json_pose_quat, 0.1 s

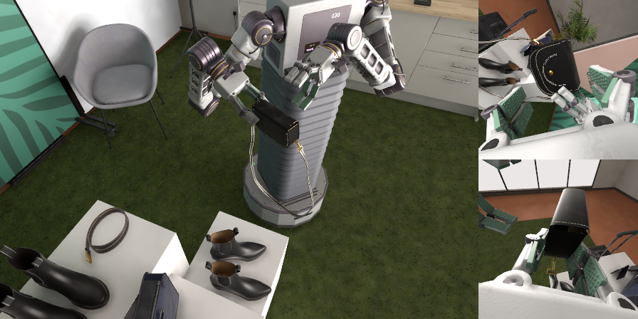R 455 -435 437, 74 44 -51, 39 -90 -22, 44. L 470 -329 479, 37 -84 -40, 16 -37 92, 106. Camera 1056 -718 1021, -60 22 -77, 36 93 -2
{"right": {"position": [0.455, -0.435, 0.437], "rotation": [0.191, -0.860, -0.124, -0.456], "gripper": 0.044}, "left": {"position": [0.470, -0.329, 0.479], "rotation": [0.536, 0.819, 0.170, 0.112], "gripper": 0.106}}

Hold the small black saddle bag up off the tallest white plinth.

{"right": {"position": [0.455, -0.435, 0.438], "rotation": [0.192, -0.859, -0.124, -0.458], "gripper": 0.035}}
